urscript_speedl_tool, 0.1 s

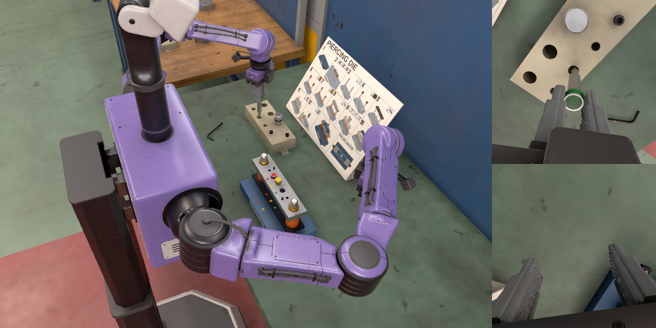R 316 924 767, 0 100 0, -53 0 -85, 72. L 41 939 1246, 0 100 0, -60 0 -80, 21. Base. Camera 1077, 0 71 70, 100 1 0

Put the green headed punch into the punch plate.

speedl(in_tool([0.000, 0.000, 0.000, 0.00, 0.00, 0.00]), a=5) # right
rq_move(60) # right
speedl(in_tool([0.174, 0.164, -0.093, 0.01, 0.02, 0.30]), a=5) # left
rq_move(255) # left
set_base([0.000, 0.000, 0.00])
